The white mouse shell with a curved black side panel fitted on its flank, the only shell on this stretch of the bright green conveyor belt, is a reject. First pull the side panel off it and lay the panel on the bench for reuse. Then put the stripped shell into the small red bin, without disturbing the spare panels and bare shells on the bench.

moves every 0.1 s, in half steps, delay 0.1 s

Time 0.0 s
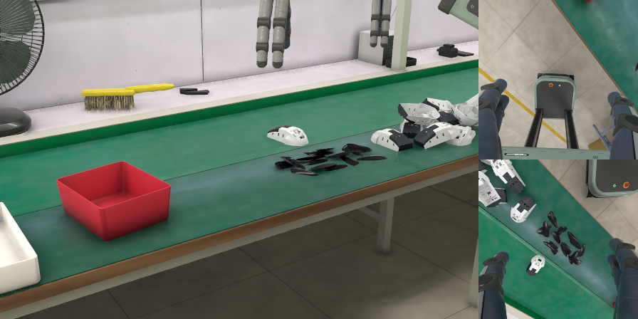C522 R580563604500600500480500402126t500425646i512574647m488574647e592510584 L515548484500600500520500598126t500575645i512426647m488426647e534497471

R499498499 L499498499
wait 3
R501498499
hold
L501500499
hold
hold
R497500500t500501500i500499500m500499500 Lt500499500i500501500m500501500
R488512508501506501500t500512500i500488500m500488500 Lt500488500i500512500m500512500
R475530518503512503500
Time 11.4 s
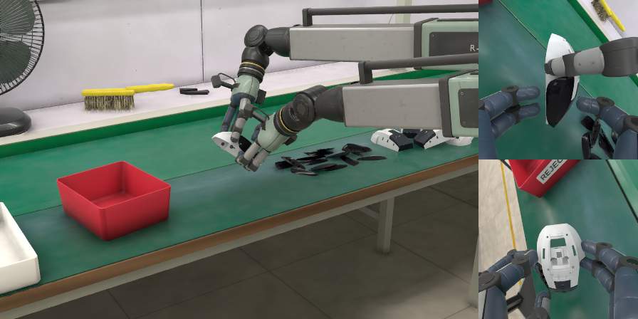C522 R494614566472578444472549583051t500466645i512536646m488533647e530563585 L503617561450559563537449577041t500530630i512471630m488471630e550576504

Lt500488500i500512500m500512500
L499498499
Lt500489500i500512500m500512500
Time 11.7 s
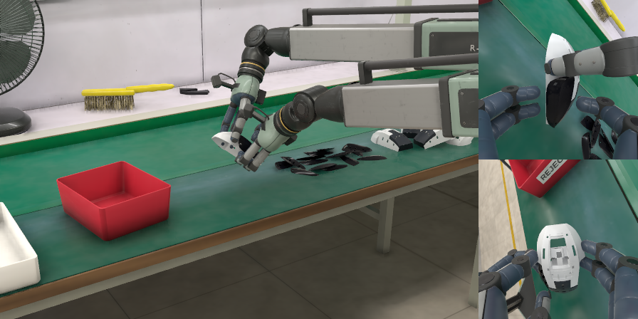C522 R494614566472578444472549583051t500466645i512536646m488533647e530563585 L503617561450559563537449577032t500525630i512476631m488476631e550576504

Lt500493500i500505500m500505500
Lt500504499i500502499m500502499
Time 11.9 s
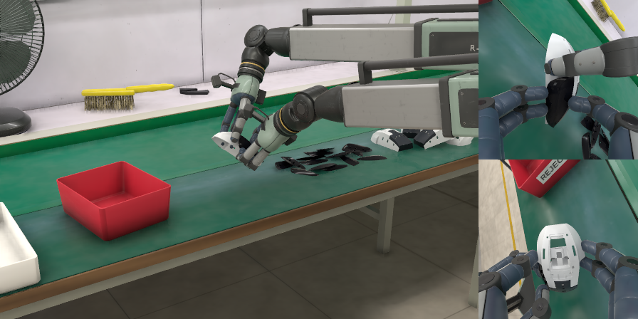C522 R494614566472578444472549583051t500466645i512537646m488533647e530563585 L503617561450559563537449577022t500520630i512481631m488481631e550576504

Lt500503498i500502498m500503498
hold
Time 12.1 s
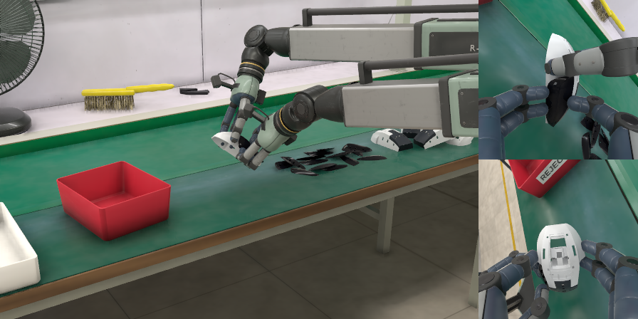C522 R494614566472578444472549583051t500466645i512536646m488533647e530563585 L503617561450559563537449577022t500521630i512482631m488481631e550576503

Lt500498499i500505499m500505499
hold
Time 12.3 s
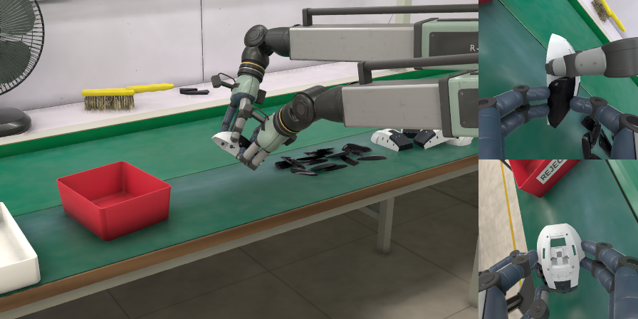C522 R494614566472578444472549583051t500466645i512536646m488533647e530563585 L503617561450559563537449577023t500523629i512483630m488483630e550576504

hold
hold
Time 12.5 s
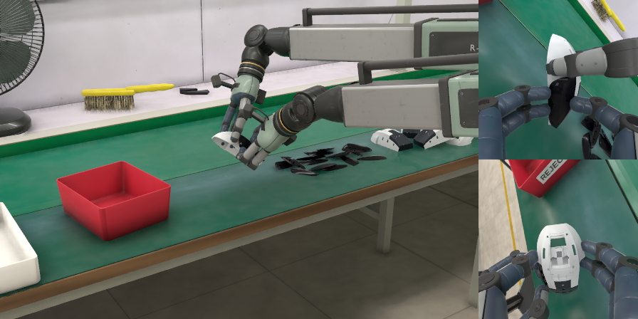C522 R494614566472578444472549583051t500466645i512536646m488534647e530563585 L503617561450559563537449577021t500522629i512484631m488484631e550576503

L503494497
L505492494
L508490491
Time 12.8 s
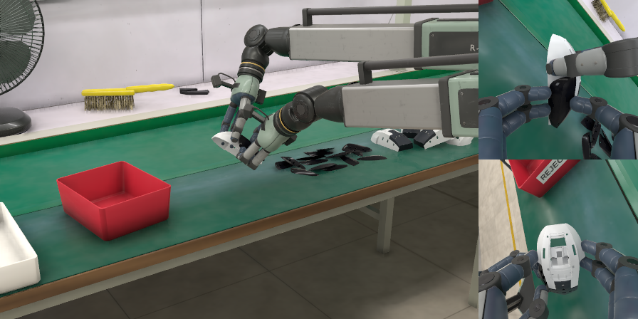C522 R494613566473578444472549582051t500466645i512536646m488533647e530563585 L503617560450559563537449577021t500522629i512484631m488484631e550575503

L509488490
L509488490
